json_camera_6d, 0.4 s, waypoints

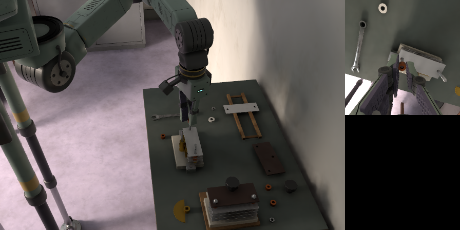R 48 4 947, 1 73 69, 46 61 -65, 12. Base. Camera 1528, -1 -73 -69
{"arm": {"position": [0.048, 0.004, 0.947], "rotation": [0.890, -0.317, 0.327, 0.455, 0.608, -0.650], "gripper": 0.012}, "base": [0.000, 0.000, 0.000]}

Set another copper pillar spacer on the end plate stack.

{"arm": {"position": [0.048, 0.012, 0.954], "rotation": [0.890, -0.318, 0.326, 0.455, 0.608, -0.650], "gripper": 0.009}, "base": [0.000, 0.000, 0.000]}
